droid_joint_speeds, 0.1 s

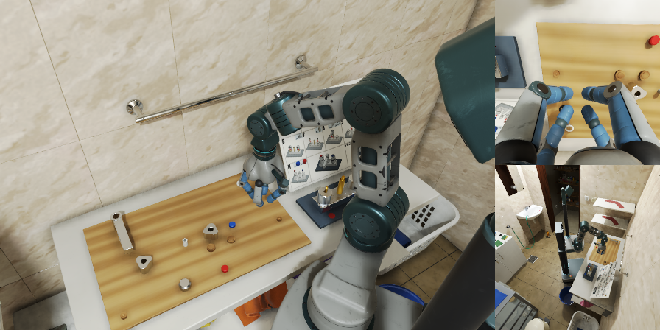R joints 91 -80 7 123 1 50 -24, 359 -226 124, 0 -1 -100, 98 22 -1, 26, tips 0 -23 157, 22 0 157, 0 23 157, -23 0 158. Torso joints 595. Base. Camera 55 463 916, 34 -66 -67, -88 -47 2

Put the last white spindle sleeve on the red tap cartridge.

[-0.51, -0.05, 0.24, -0.21, 0.00, -0.03, 0.56, 0.83, 0.000, 0.000, 0.000, 0.000, 0.000, 0.000, 0.000, 0.000, 0.000, 0.000, 0.000, 0.000, 0.000, 0.000, 0.000, 0.00]
